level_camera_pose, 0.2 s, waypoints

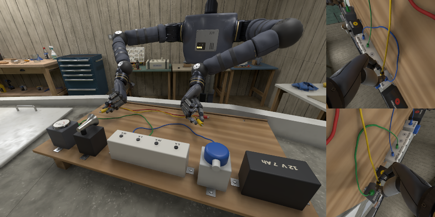R -251 298 572, -70 53 -48, 68 27 -69, 3, tips 15 32 124, 17 57 126, 7 45 63, -10 43 56, -22 42 51. L 128 298 473, 35 52 -78, 93 -27 24, 1, tips 15 -37 124, 16 -61 125, 7 -45 63, -10 -43 56, -22 -42 51. Camera 374, -1 46 89, 100 2 0
R437574393430553452568527431003t500500500i500500500m500500500r500500500l500500500 L532574368535552422593473524001t500500500i500500500m500500500r500500500l500500500

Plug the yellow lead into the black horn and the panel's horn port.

R440575389439552440579533449000t502516495i502484494r500500501l501499501 L527575364518551416594467501000t502485495i503515495l501501501
